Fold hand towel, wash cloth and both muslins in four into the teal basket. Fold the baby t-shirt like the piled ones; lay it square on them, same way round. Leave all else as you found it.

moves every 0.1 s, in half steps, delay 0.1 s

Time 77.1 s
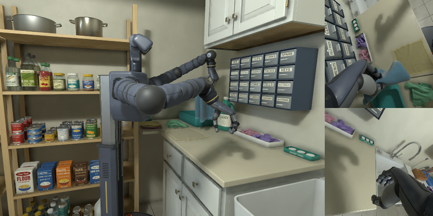C508 R571551451500600500599500488040t515519624i521574625m504575625r487575622l472577609e493513394 L586505598472580553448441561004t514470625i521450626m502451626r487453622l473451610e533479635

hold
hold
hold
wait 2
L499500504
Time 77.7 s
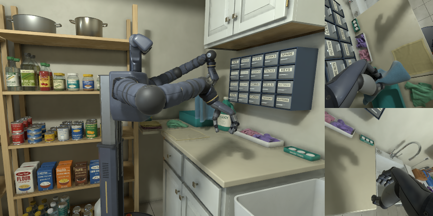C508 R571551451500600500599500488040t515519624i521574625m504575625r487575622l472577609e493513394 L586505598472580553448441561004t514470625i521450626m502451626r487453622l473451610e533479635

L495500521502500500500
L491498537504498501500e482500516
L488498550506498503500e474494519
L487500556506498503500e474500521
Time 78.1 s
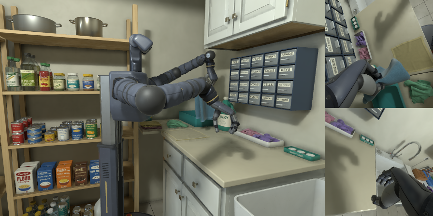C508 R571551451500600500599500488040t515519624i521574625m504575625r487575622l472577609e493513394 L585505603471579554448439560004t514470625i521450626m502451626r487453622l473451610e531480637

L487500558506498501500e477508523
L489500560506496503500e474504521
L490500562506496503500e474500519
L490500566506498503500e474506519
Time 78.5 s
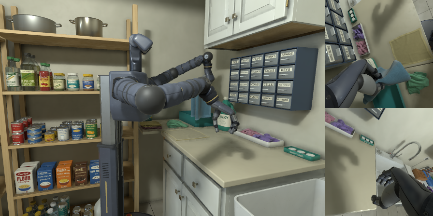C508 R571551451500600500599500488040t515519624i521574625m504575625r487575622l472577609e493513394 L582505617468576557448436556004t514470625i521450626m502451626r487453622l473451610e525480642

L488500568506498503500e478510519
L489500570506498503500
L491498572506500501500
L493500573506502501500
